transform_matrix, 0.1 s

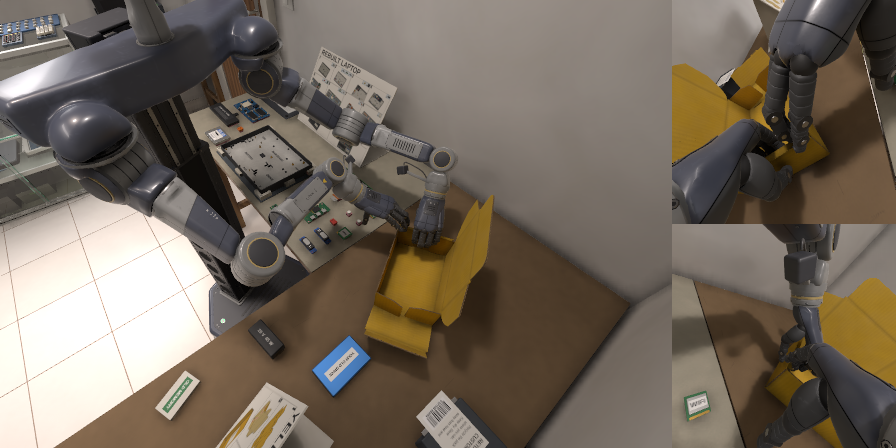R 467 185 78, 21 7 -98, 93 31 22, 96, tips 15 -12 123, 21 106 124, 4 108 124, -12 106 122, -27 101 104. L 568 207 42, 1 0 -100, -20 98 0, 4, tips 15 -42 120, 20 -60 124, 4 -62 124, -12 -63 121, -28 -63 109. Base. Camera 648 -389 805, -32 53 -78, 87 50 -2
right matrix: -0.316 0.926 0.208 0.467 0.949 0.308 0.071 0.185 0.002 0.219 -0.976 0.078; gripper: 0.096; thumb: 0.015 -0.012 0.123; index: 0.021 0.106 0.124; middle: 0.004 0.108 0.124; ring: -0.012 0.106 0.122; little: -0.027 0.101 0.104
left matrix: -0.980 -0.200 0.010 0.568 -0.200 0.980 -0.002 0.207 -0.009 -0.003 -1.000 0.042; gripper: 0.004; thumb: 0.015 -0.042 0.120; index: 0.020 -0.060 0.124; middle: 0.004 -0.062 0.124; ring: -0.012 -0.063 0.121; little: -0.028 -0.063 0.109
base: 0.000 0.000 0.000

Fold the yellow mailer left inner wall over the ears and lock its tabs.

right matrix: -0.316 0.940 0.129 0.468 0.949 0.313 0.045 0.182 0.002 0.136 -0.991 0.059; thumb: 0.015 -0.013 0.123; index: 0.021 0.105 0.124; middle: 0.005 0.104 0.129; little: -0.028 0.104 0.102
left matrix: -0.980 -0.201 -0.002 0.567 -0.201 0.980 -0.001 0.208 0.002 -0.001 -1.000 0.035; gripper: 0.000; thumb: 0.019 -0.057 0.114; index: 0.020 -0.049 0.120; middle: 0.004 -0.057 0.122; ring: -0.012 -0.060 0.120; little: -0.027 -0.062 0.109
